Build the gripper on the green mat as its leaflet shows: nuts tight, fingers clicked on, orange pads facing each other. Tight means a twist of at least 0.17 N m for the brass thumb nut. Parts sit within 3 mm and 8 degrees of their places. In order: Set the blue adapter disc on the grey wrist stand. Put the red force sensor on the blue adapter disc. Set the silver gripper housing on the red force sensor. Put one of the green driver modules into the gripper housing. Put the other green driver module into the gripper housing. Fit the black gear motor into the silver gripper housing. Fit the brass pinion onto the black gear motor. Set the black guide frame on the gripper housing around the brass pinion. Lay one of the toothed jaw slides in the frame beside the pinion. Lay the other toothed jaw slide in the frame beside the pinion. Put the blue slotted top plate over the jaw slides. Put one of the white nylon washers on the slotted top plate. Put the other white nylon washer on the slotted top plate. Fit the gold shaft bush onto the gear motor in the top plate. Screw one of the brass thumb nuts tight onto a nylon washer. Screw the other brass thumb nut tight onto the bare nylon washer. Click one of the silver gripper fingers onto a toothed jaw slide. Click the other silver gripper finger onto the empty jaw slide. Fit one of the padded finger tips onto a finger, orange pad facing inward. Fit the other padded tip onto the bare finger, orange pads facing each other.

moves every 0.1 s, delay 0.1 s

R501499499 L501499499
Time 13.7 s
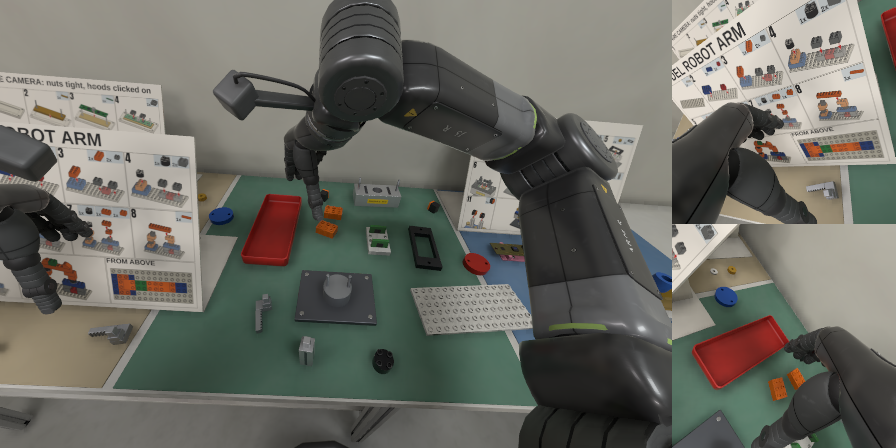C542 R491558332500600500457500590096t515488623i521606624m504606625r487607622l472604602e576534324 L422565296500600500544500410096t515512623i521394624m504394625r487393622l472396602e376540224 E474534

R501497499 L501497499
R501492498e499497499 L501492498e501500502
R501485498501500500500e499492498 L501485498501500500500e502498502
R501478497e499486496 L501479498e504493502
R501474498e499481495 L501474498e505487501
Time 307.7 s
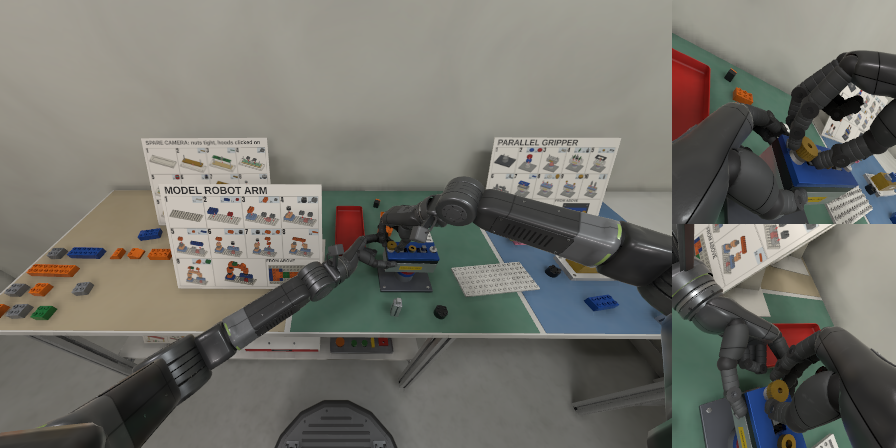C545 R536620351500600500428500570018t516526625i524559626m506560625r490540566l479539560e616566289 L536630351598521500500500400052t515488624i524420625m506420626r490458556l478458551e429622278 E500545

R499499499500548500500r500500497l501500497
R499498499500553499500t502517495r500500497
R499499500500555500500m500493497l500500498
R499499500501556499500t503516496r500500498l500500498
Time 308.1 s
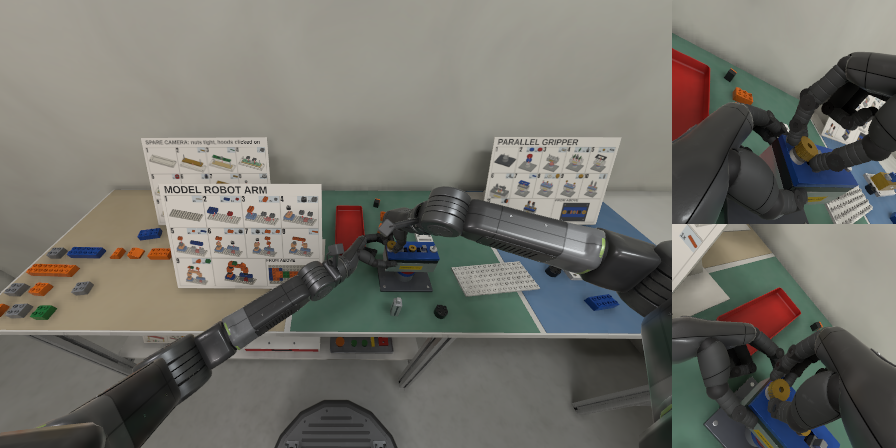C545 R536620351500600499478500597017t513528625i524559626m506561625r490540562l479539556e613571292 L536630351598521500500500400052t515488624i524420625m506420626r490458556l478458551e429622278 E500545

R499498499501541499500t501508499i499496499m500497499l500500499
R498498498500518499500t499500500i500501500m499500500r500500501l500500501
R499499499499489500500t500499500m500501500e507494496
R499499498499464500500t501499500i500502500m500502500
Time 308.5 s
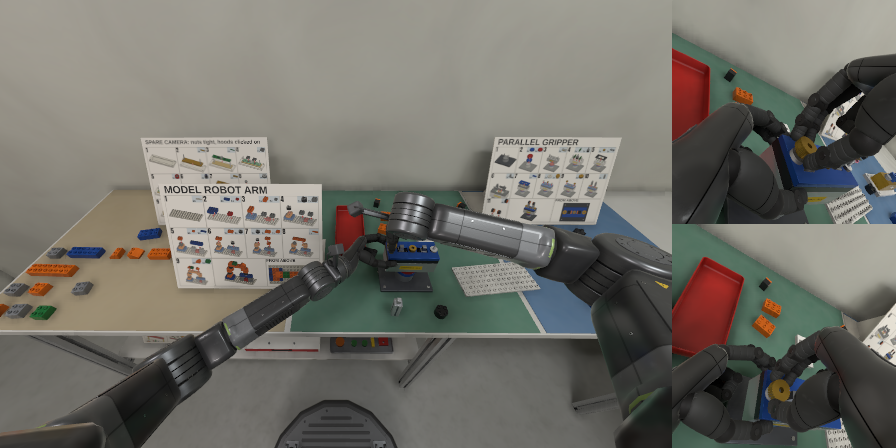C545 R536620351500600501531499595018t512527625i524559626m506562625r491540560l479539555e603575298 L537630351598521500500500400053t515488624i524420625m506420626r490458556l478458551e429622277 E500545

R500499498500450500500t501498500i500502500m500502500
R500499498500445500500t501501500i500501500m501500500r500500503l500500502
R500499499500446500500t502504499i499492499m500495500r500500505l500500504e523482482
R499499500500450501500i499492499
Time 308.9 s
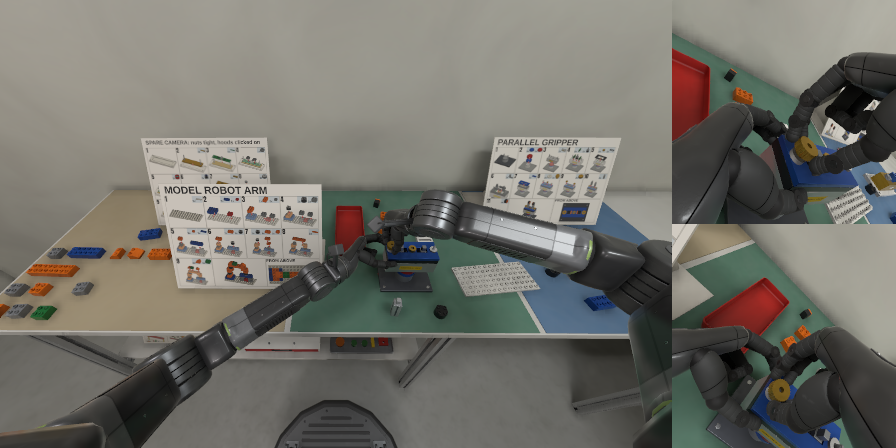C545 R536620351501600499475501597022t513525625i524562626m506564625r491540562l479539556e613572291 L536630351598521500500500400052t515488624i524420625m506420626r490458556l478458551e428622278 E500545

R499498500501458501500i499497499m500497500e508484495
Rt500509498i499496498m500499499r499500500
R500498499501498501500t500516496i499494497m500498498r500500497l500500498
R499499499500520501500t500519495i498491497m500495497l501500497
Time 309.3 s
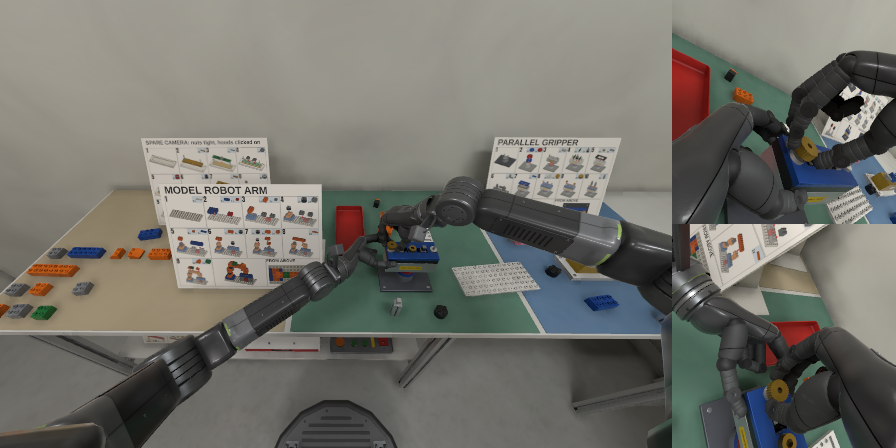C545 R536620351501600500428500569019t516526625i524560626m506560626r490540566l479539560e616566289 L536630351598521500500500400052t515488624i524420625m506420626r490458556l478458551e429622277 E500545

R499499499500534500500r500500497
R498499499500544500500t501516496i498490497r500500497l501501497e489504511
R499498500500550500500r500500497
R499498500500554500500m499494497r500500497l500500498
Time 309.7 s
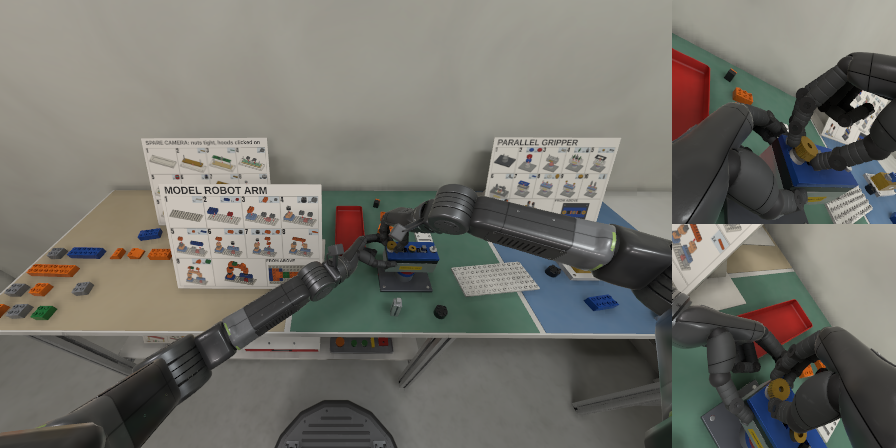C545 R536621351500600500460500591017t513529624i524559626m507561625r490540562l479539556e615567290 L536630351598521500500500400052t515488624i524420625m506420626r490458556l478458551e428622278 E500545

R499498499500555500500t504516496i498492497r500500497l500500498
R498498499500543499500t502508498i499496499m500497499r500500499l500500499
R498498499500520499500t501500500i500501500m501500500r500500501l500500501
R499498499500492499500t500499500m501501500e504495498
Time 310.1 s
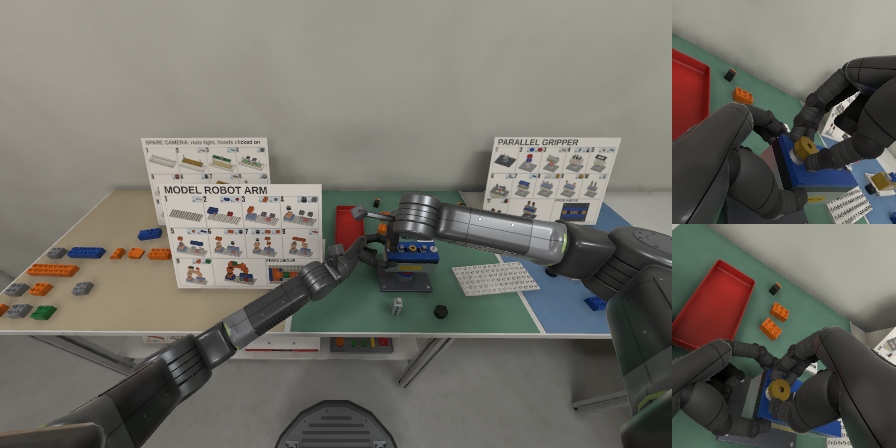C545 R536620351499600500527500596017t512528624i524559626m506561625r491540559l479540554e604572299 L536630351598521500500500400052t515488624i524420625m506420626r490458556l478458551e429622277 E500545

R499499498500467500500t501499500i500502500m500501500
R499499498500451500500t501498500i500502500m500502500r500500501
R500500498499445500500t500498500i500503500m500503500e530488475
R500499499500446500500t502503500i499493500m500499500r499500505l500499505e522485481
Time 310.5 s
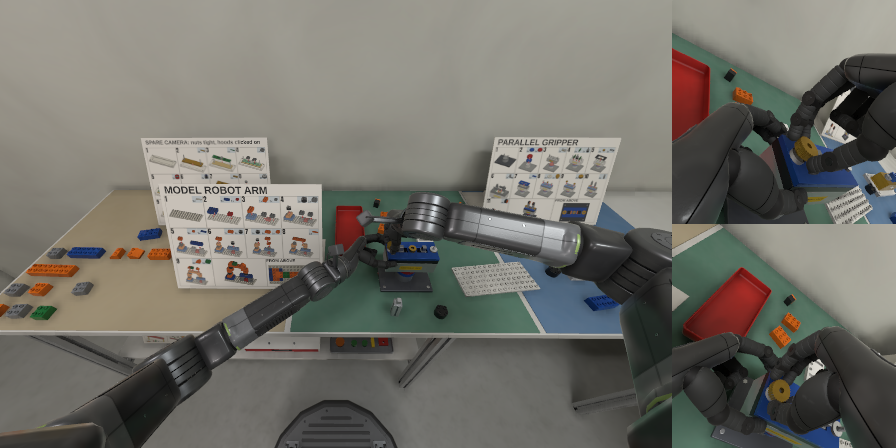C545 R536620351500600500495500600022t513526625i525561626m507563625r491540561l479540555e610569294 L536630351598521500500500400052t515488624i524420625m506420626r490458556l478458551e429622277 E500545

R499498500500452501500i499493499m500499500e515483488
R499498500500458501500t502503500i499494499m499500500
R499498500500474501500t501508498i499496498m499498499l501500500
R500498500501492501500t500514496i498495497m500496498r500501498l501501498
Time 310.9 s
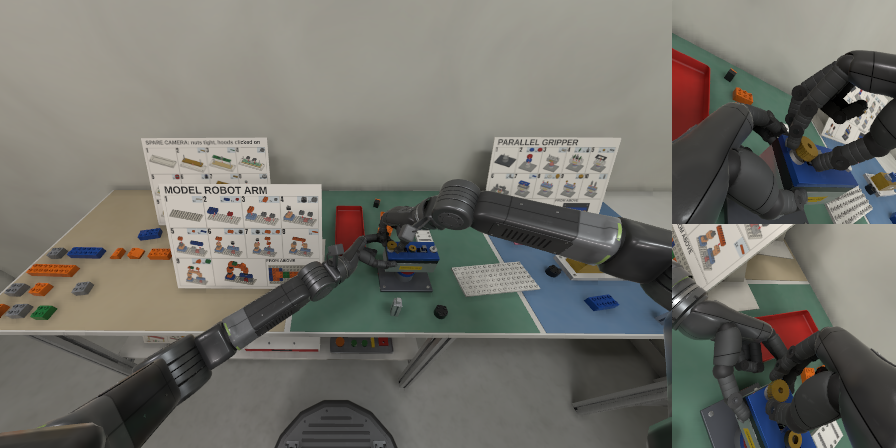C545 R536620351501600500435501576021t515526625i524559626m507564625r490540566l478539560e616564289 L536630351598521500500500400052t515488624i524420625m506420626r490458556l478458551e429622278 E500545

R500499499500515501500t500518495i498492497m500494498r500500497e500509498
R499499499500533500500t499515496l501500497
R499499499500545500500t500512497i499492497m500497499r500500497l501500497
R499499500500551500500t501511498r500500497
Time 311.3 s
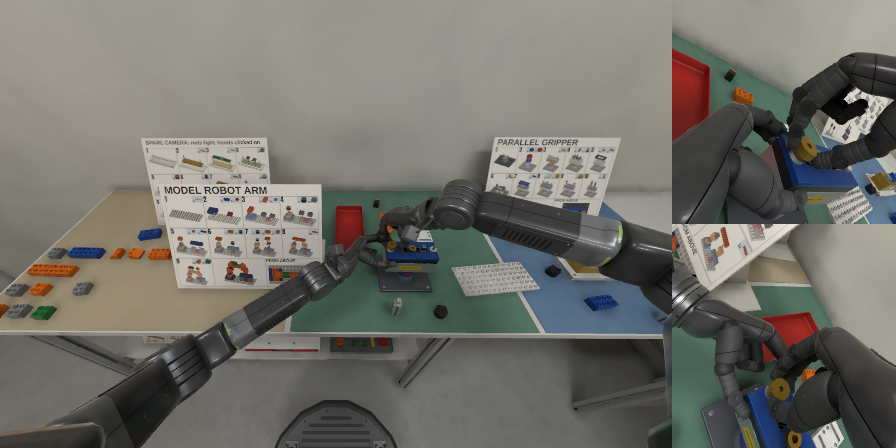C545 R536621351500600500443500582017t514529624i524560626m506562624r490540563l479539557e616566289 L536630351598521500500500400052t515488624i524420625m506420626r490458556l478458551e428622278 E500545

R499499500500555500500t502512497r500500497l500500498
R499498500501556499500t503514496m500495498r500500497l500500498
R498498499501545499500t502508498i499496499m500497499r500500499l500500499
Rt500501500i500499500m500499500r500500501l500500501
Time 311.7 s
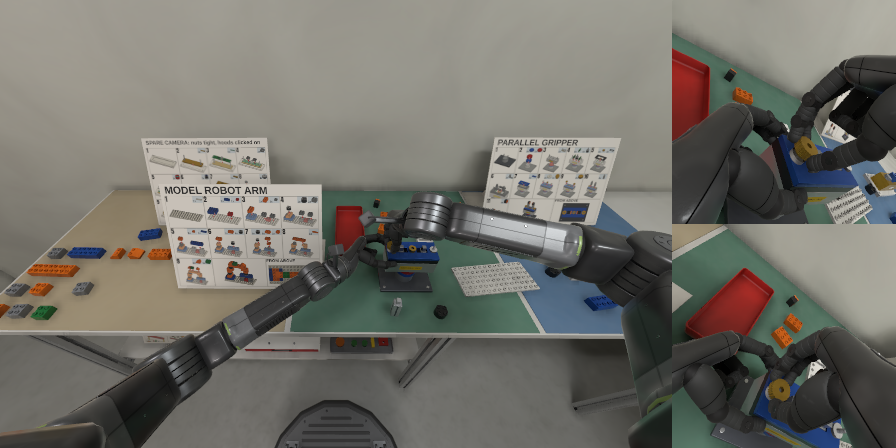C545 R536621351500600500511500599017t513528624i525559625m507562624r490540560l479539554e607571296 L536630351598521500500500400052t515488624i524420625m506420626r490458556l478458551e429622278 E500545

R499498499500495500500t500499500i500501500m500501500e503495499
R499499498499468500500t501499500i500502500m500502500e523489485
R499499498499452500500t501498500i500503500m500503500
R500499498500445500500t500498500i500503500m500503500 Lt501486499i500509499m499507498r500499500
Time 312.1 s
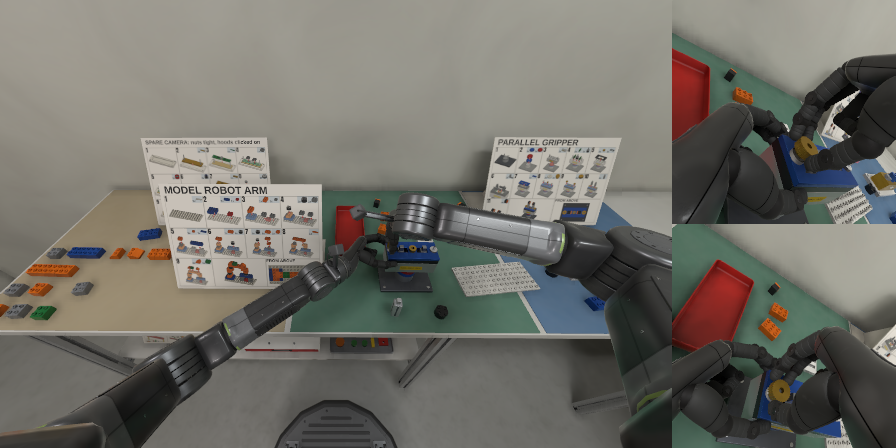C545 R536620351500600500514500599020t512526625i525560626m507563625r490540561l478539555e607571297 L537630351598521500500500400053t515488624i524420625m506420626r490458556l478458551e429622277 E500545

R500499499500446500500t502503500i499494500m500496501r500500505l500500504e525485479
R500499500500451501500t502503500i499494500m500496501
R498498500500456501500i499498500m500495500
R499498500501472502500i499500499m500494500e504492497
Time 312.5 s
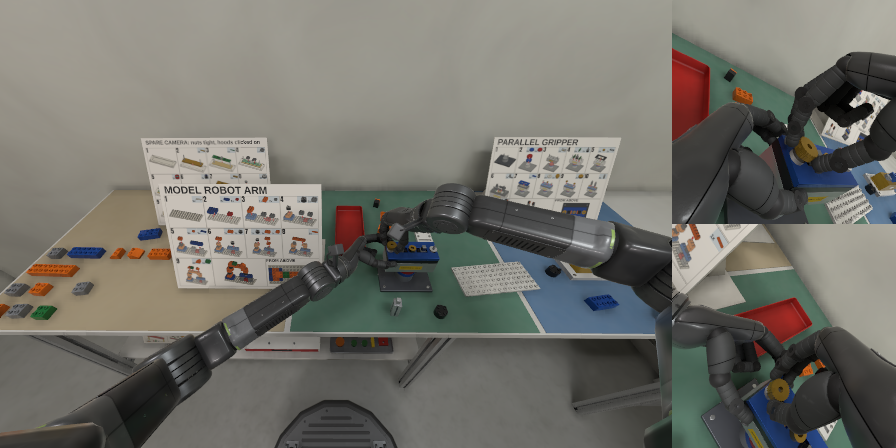C545 R536620351501600500447501585020t514526625i525560627m507562626r490540565l478539558e616566290 L536630351598521500500500400053t515488624i524420625m506421625r490457556l478458551e428622278 E500545

R499498500501491501500m500494500
R499499499500515501500t500508499i499493499m500498499e499509499
R499499498500533500500t500513497i499491498m499497497r500500498l501500498
R500499498500545500500t500515497i499491498m499496497r500500497
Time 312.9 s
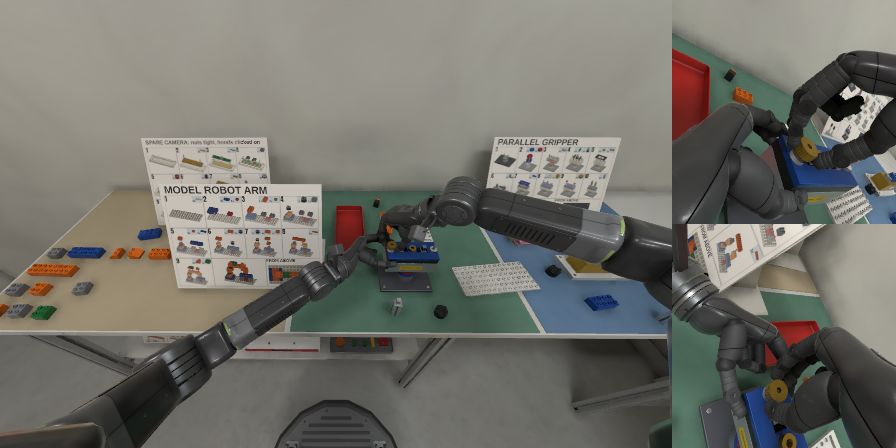C545 R536620351500600500433500574019t515525625i524560626m507559627r490540566l478539559e616565289 L536630351598521500500500400053t515488624i524420625m506421625r490457556l478458551e429622278 E500545

R499499499500551499500t502515496m499494497l501501497
R498499500500554500500t503515496i498491497m500493497r500500497
R498499499500556500500t504516496r500500497l501500498
R498498499501545500500t503509498i499495498m500496498r500500499l500500499
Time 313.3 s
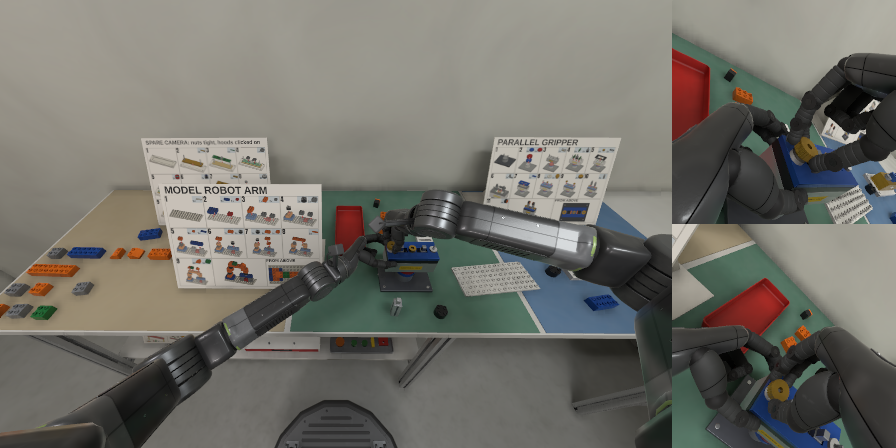C545 R536620351500600500492500600017t513528625i525558626m506560625r490540563l479540556e611570294 L536630351598521500500500400053t515488624i524420625m506421625r490457556l478458551e428622278 E500545

R498499499500523499500t500501500i500499500m499500500r500500501l500500501
R498499499500495499500t500499500i500501500m499501500r500500502e502495500
R498499498499469499500t501499500i500502500m500502500
R499499498499452500500t501498500i500503500m500502500
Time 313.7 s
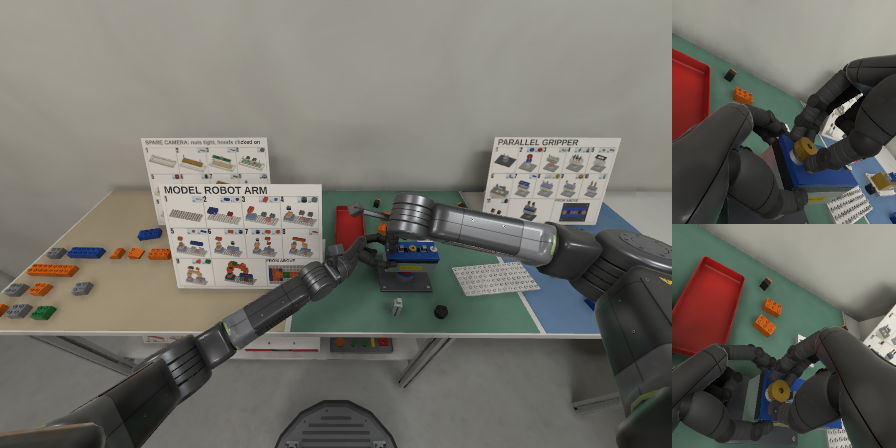C545 R536620351500600500527500596019t511526625i525559626m506561626r490540563l479540556e604573298 L537630351598521500500500400053t515488624i524421625m506421625r490457556l478458551e429622277 E500545

R500499498500445500500t501498500i500503500m500503500
R500498499501446501500t502504499i499492499m500499499r500501503l500499503e523485480
R499498500501450501500i499492499
R499498500500456501500i499497499m501499500e508486494
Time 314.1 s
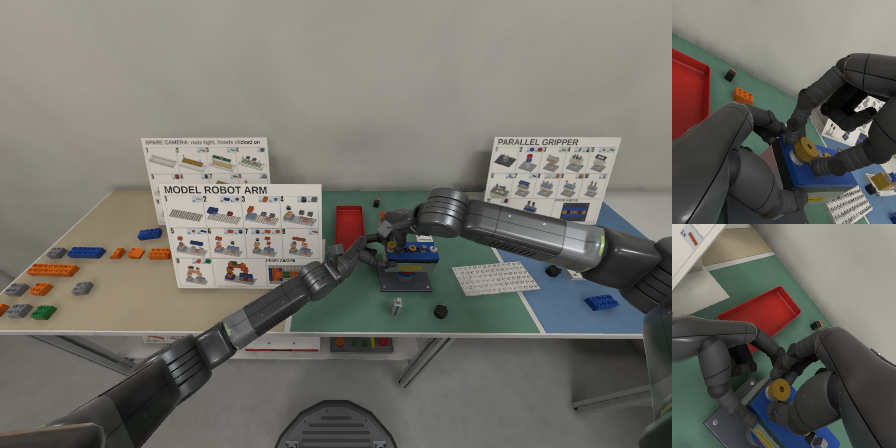C545 R536621351501600500461501592022t513525625i525561626m506564625r490540564l479540557e614568290 L536630351598521500500500400053t515488624i524421625m506421625r490457556l478458551e428622278 E500545

R499498500500473501500t501509498i498496498m500498499r500500499
R500498500500492501500t500515497i498494497m500496498r500500497l500500497
R500498500500515501500t500517496i498492497m500494498l501500497e499509499
R500498499500533500500r500500497
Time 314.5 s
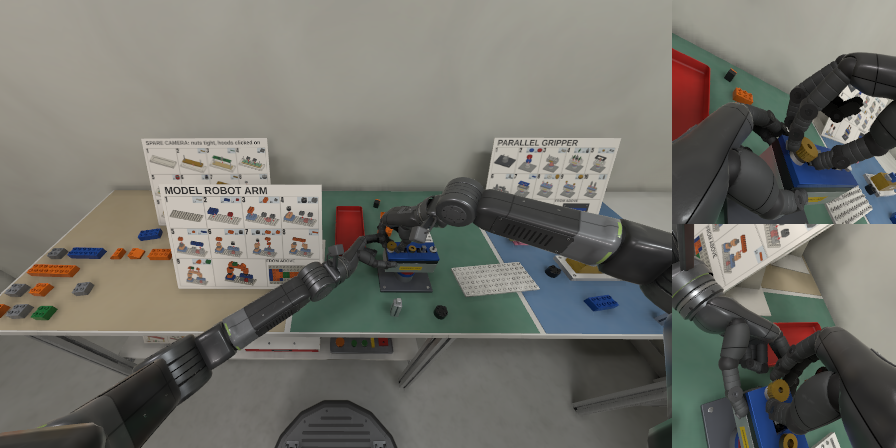C545 R536621351500600500428500570018t515527624i524559626m506561624r490540565l479539559e617565289 L536631351598521500500500400053t515488624i524420625m506421625r490457556l478458551e429622277 E500545

R499499500500545500500i498491497r500500497l501501498
R499498500501551499500m499494498l501500498
R499498500501555499500r500500497l500500498
R499498500501556500500r500500497l500500498
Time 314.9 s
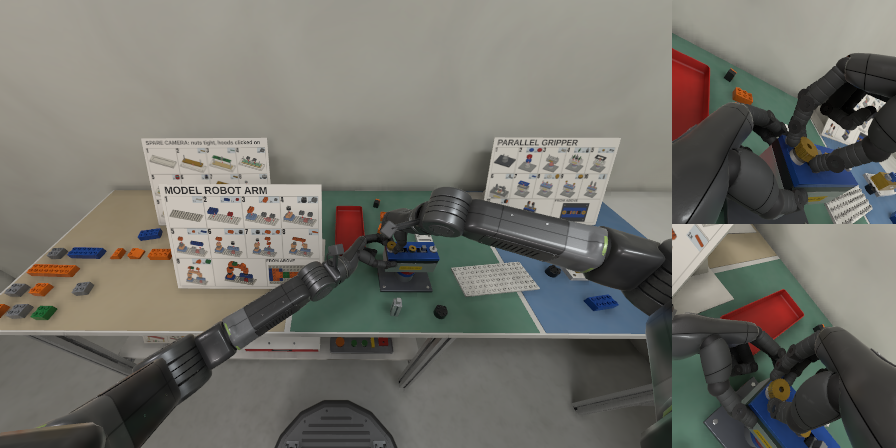C545 R536621351500600499474501597017t513528624i524559626m506561625r490540561l479540555e613570291 L536630351598521500500500400053t515488624i524420625m506421625r490457556l478458551e428622278 E500545

R498498499500546500500
R498498499500526499500r500501497l500501498e478503516
R499498499500510499500
R499498499
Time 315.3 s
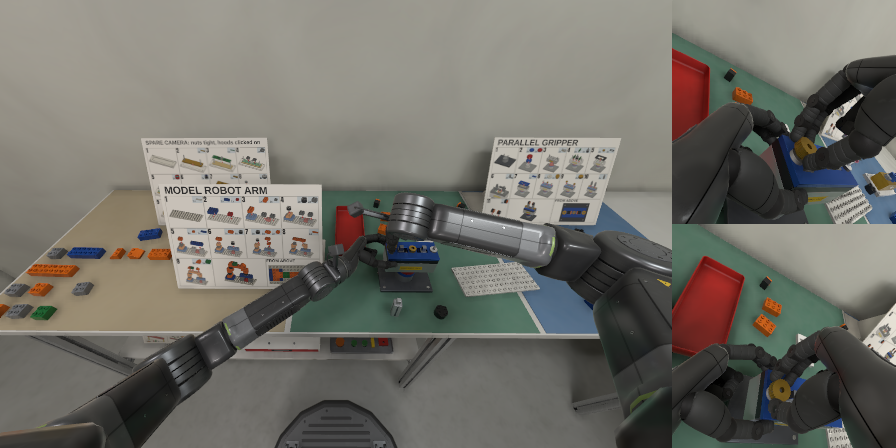C545 R536621351500600500533500594017t512528624i524558626m506561625r491540558l479540553e603574299 L537630351598521500500500400053t515488624i524420625m506421625r490457556l478458551e429622277 E500545

Rt503511498i499494498m500496498r499501499l500501499
Rt502508498i499495498m500497498
R499498499500497500500t501503499i500498499m500499499r500501500
R500499498500492500500t500500499i500501500m500500501r501499500l500499501
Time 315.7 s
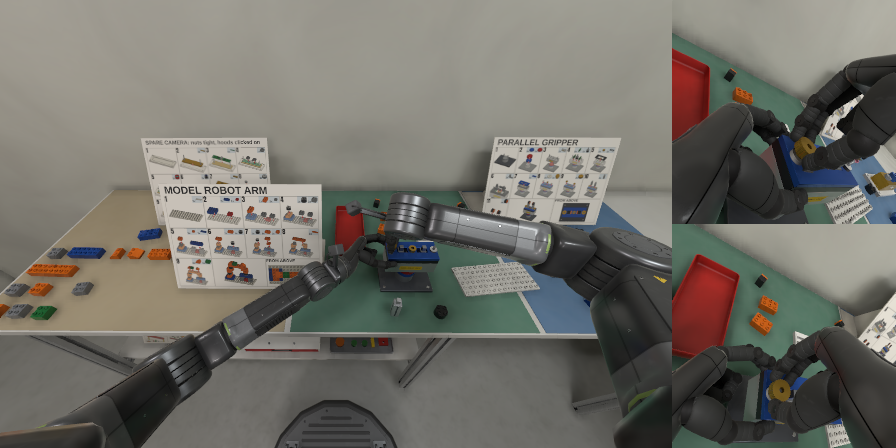C545 R536621351500600500535500594018t512527624i524558626m506562625r490542556l478541552e602574300 L536630351598521500500500400053t515488624i524420625m506421625r490457556l478458551e429622277 E500545

R500499498500476500500t500499500m500501500
R500499498499458500500t500499500i499502500m500502500
R500499498499447500500t500498500i500502500m500503500e532487475
R500499499500445500500t502502500i499498499m501498500r499499509l501499507
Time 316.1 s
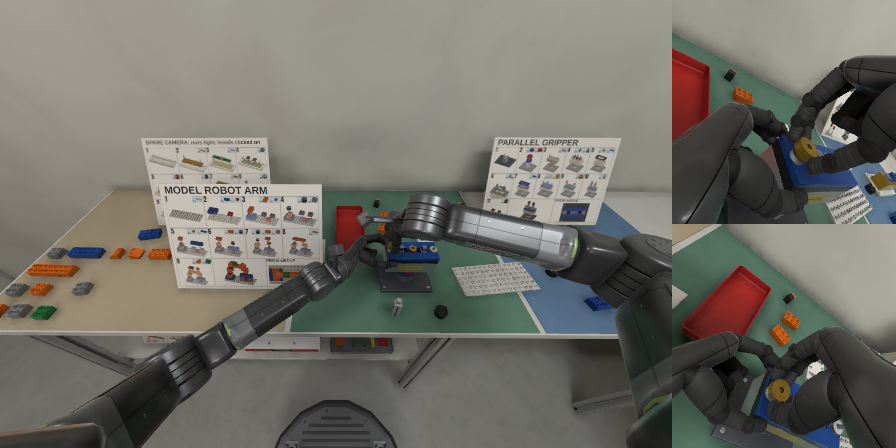C545 R536621351500600499496501600022t513525624i524561626m506563625r491541557l478540552e608572295 L537630351598521500500500400053t515488624i524420625m506421625r490457556l478458551e429622277 E500545

R499499499501448501500i499498499m501496500e521482483
R499498499501453501500t502502500m500495500
R499498500501463501500t501502500m499500500
R499498500500482501500t500507499i500496499m500499499
